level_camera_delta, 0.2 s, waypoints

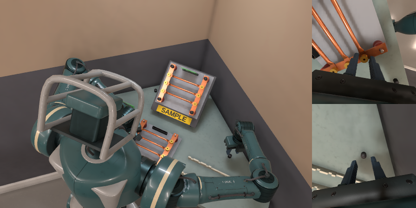R 394 1118 601, 0 100 1, 99 0 14, 36. L -109 1114 661, 1 100 0, -92 1 -40, 28. Base. Camera 1178, 1 78 62, 100 -2 0

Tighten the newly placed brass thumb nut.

R500500500 L500500500500440500499 B500500500
